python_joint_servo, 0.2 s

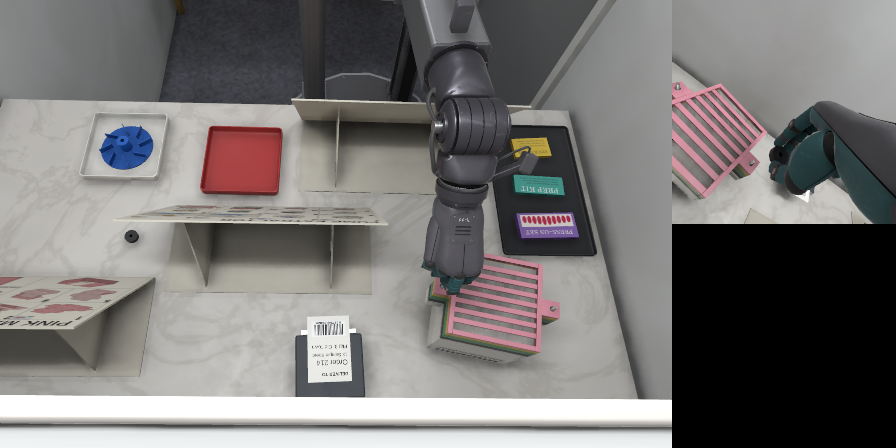R joints -2 98 196 -3 -61 4, 832 29 256, 0 0 -100, 100 -4 0, 19, tips 15 31 121, 24 64 123, 7 65 123, -8 28 64, -17 31 57. Torso joints 704. Base. Camera 1035 -166 902, -40 4 -92, 3 100 3
arm.servo_j([-0.027, 1.707, 0.196, -0.048, -1.059, 0.076])
arm.gripper.move(0.019)
arm.move_thumb(0.015, 0.031, 0.121)
arm.move_index(0.024, 0.064, 0.123)
arm.move_middle(0.007, 0.065, 0.123)
arm.move_ring(-0.008, 0.028, 0.064)
arm.move_little(-0.017, 0.031, 0.057)
torso.move(0.704)
base.move(0.000, 0.000, 0.000)

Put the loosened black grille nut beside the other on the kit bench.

arm.servo_j([0.012, 1.769, 0.190, -0.044, -1.120, 0.068])
arm.gripper.move(0.004)
arm.move_thumb(0.016, 0.044, 0.117)
arm.move_index(0.023, 0.058, 0.121)
arm.move_middle(0.006, 0.055, 0.119)
arm.move_ring(-0.009, 0.028, 0.063)
